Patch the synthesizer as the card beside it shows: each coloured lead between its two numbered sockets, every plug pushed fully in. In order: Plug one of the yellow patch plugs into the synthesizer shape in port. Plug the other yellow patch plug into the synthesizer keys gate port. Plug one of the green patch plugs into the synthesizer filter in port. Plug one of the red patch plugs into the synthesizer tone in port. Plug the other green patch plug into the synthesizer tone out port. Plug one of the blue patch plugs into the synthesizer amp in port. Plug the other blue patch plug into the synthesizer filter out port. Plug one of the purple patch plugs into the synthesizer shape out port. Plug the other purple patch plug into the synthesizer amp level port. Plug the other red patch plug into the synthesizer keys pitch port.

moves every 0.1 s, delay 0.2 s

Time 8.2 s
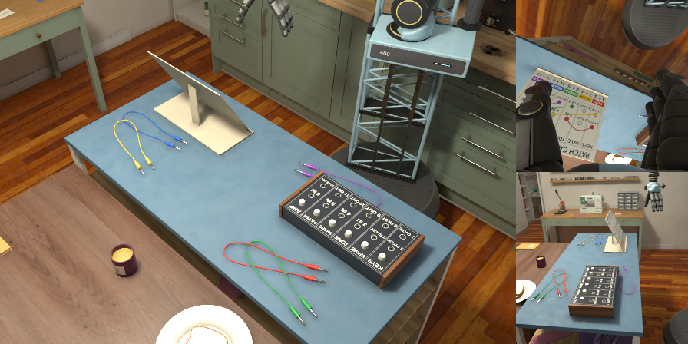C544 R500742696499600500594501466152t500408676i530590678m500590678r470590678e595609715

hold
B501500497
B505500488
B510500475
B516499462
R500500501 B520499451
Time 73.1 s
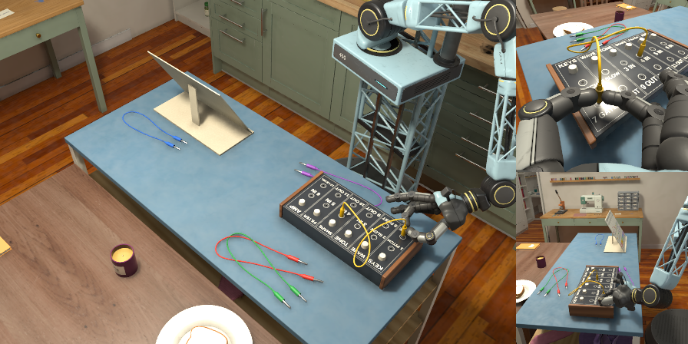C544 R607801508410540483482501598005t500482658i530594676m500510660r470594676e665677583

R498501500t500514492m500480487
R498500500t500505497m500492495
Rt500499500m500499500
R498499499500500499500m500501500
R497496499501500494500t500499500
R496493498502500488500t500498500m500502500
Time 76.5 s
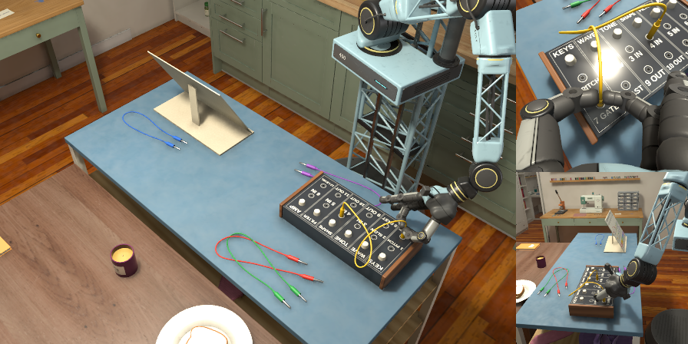C544 R604802507429569486482502598001t500485656i530606672m500509659r470608670e645660583

R501501501t500500498i500509493m500497495r500505496
R502500501t500486501i500510493m500516500r500509493
R502498501t500480503i500516487m500523501r500509493
R504496502t500480504i500515488m500523503r500511491
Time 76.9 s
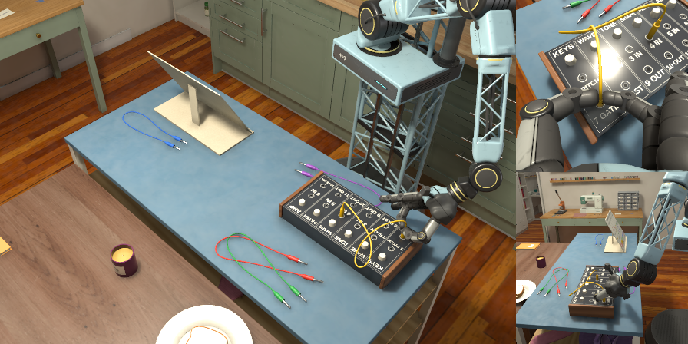C544 R604802507429569486482501598007t500482656i530610669m500512657r470612667e645660583

R506494502t500489502m500512501r500509492
R512490503m500504501
R518486503t500499500
R520484504t500501499r500501499
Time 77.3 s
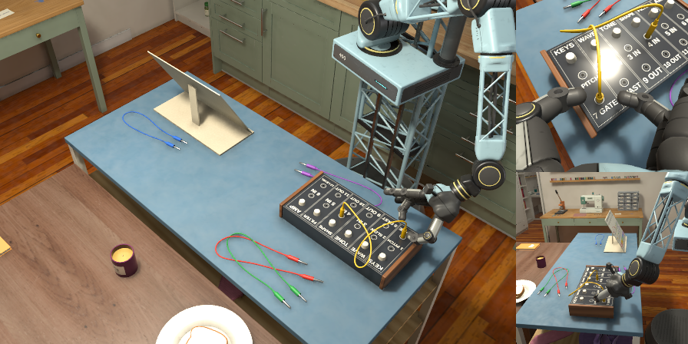C544 R608799508429569486482501598045t500464659i530624657m500533660r470624657e645658585

R519484503t500501499e507492510
R514484502e505491509
R509481502500499500500e501488510
R508473502501494499500e496478516
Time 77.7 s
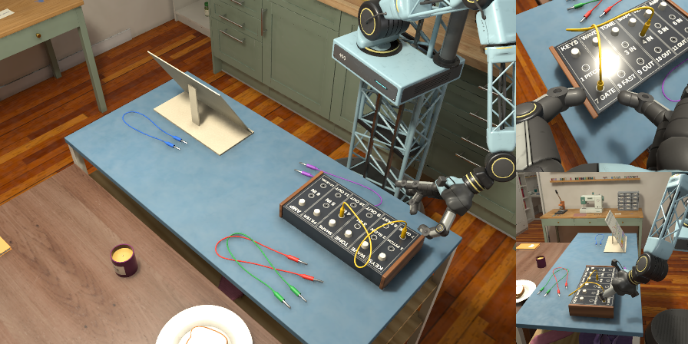C544 R614793509429569486482501598045t500465658i530625657m500533660r470625657e647654589

R506467502501490498500
R490472497501486498500
R470484492502483498500
R458496488502482497500
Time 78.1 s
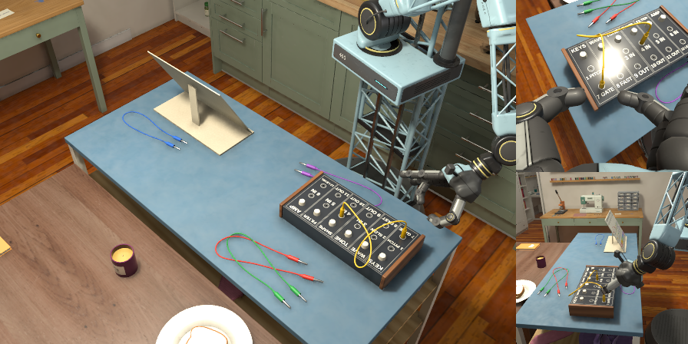C544 R616781509433571478469501595045t500465658i530625657m500533660r470625657e644644596

R457501489502482497500
R457505490502482497500e478491503
R457507489502481497500e480494501
R457508489502481497500e480496498
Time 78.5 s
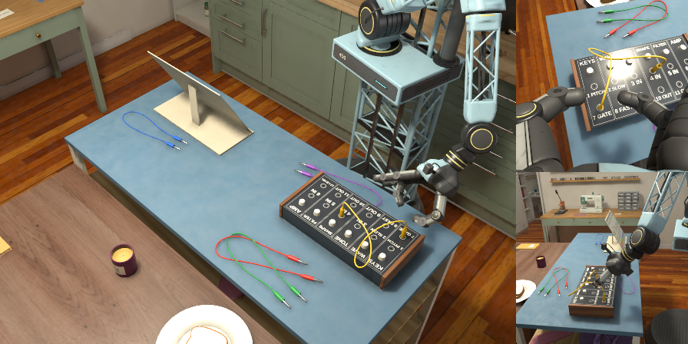C544 R599781504443574464446499584045t500465658i530625657m500533660r470625657e633638598

R458507489502482498500e481498496
R461507490502483498500e483501494
R465508491502485498500e480503493
R468508492502486498500e469502492
